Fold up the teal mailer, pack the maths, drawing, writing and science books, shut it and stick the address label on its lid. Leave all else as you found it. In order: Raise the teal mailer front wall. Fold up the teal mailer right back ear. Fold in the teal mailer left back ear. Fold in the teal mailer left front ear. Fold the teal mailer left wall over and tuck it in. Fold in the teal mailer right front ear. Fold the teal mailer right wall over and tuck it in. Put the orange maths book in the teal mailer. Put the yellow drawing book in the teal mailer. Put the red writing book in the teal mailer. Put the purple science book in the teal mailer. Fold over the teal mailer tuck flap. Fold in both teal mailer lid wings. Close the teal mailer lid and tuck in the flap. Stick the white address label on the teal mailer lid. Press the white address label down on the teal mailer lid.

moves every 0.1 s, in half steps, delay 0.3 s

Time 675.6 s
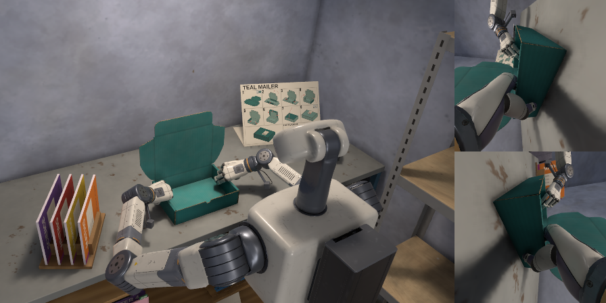C532 R516762604450573546422485439003t518538623i521556624m505556624r489545557l478542550e614735542 L459761567481573566411515457003t514463624i523445625m505445625r490456556l478458551e454728447

R500494500t500497500i500504500m500504500r500501500 L499494502t500503500i499496500m500496500
R500482500t499490500i500512501m500511500r500499501l500499501 L500480500t500509500i500488500m500489500r500501502l500501501e490486498
R504460497t498479500i500521501m500519500r500497504l501498505 L502458496t501522499i499479499m501478500r500502505l501503503
R508434493t497482501i501515501r500497503l500499504 L505432489i500480499r500501504l500501504
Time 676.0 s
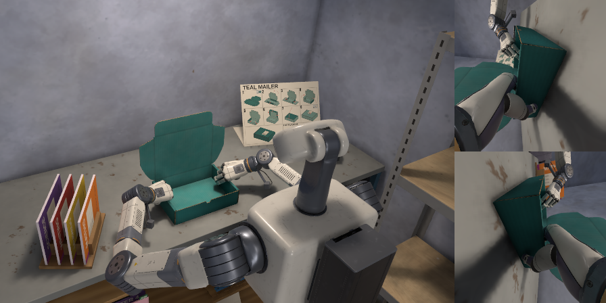C532 R516761604449573546422484439008t518535623i522558624m506558625r489545558l478542550e614735541 L459761567481573566411515457008t514466624i523443626m505443625r490457556l478458551e454729447

R511408490497502501500t498490500i501508500r501497504l501498504 L509408485t501512500m501488500r500502506l501501503
R519408491493510501500t499498501m501503501r500498503l500499504 L523404471i501495500l501501505
R531428495484520501500i501501500r500498503l500499504 L540416452
R540458499476528500500r500499503 L554438437t500499500r500500502l500500504
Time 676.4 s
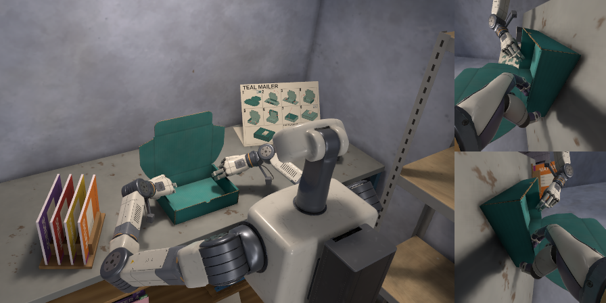C532 R517752603449572546422484439045t516516624i523576625m506576625r490542561l478540555e616734542 L460751566481573566411516457049t515486624i523422625m506422625r490458561l478460554e451725446

R543476503473532501500 L557456436
R544488505472532502500l501500501 L543474450
R543494507474532503500 L523490475
R543494507473532501500
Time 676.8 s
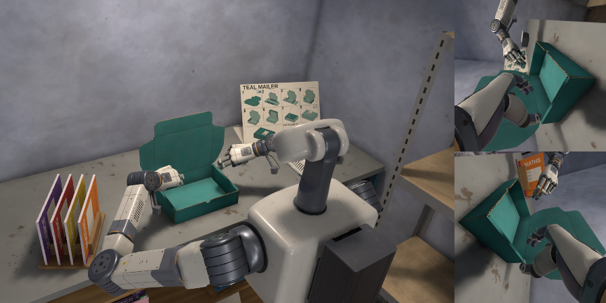C532 R523740602455578544415477453047t515515625i524577625m507578626r490540565l478539559e622730544 L468736557480572566411515457052t515487624i523419625m506420625r490460565l478461559e445720439

R541492506473532501500
R541492506473530501500
R543492507475532502500
R544492505475532502500
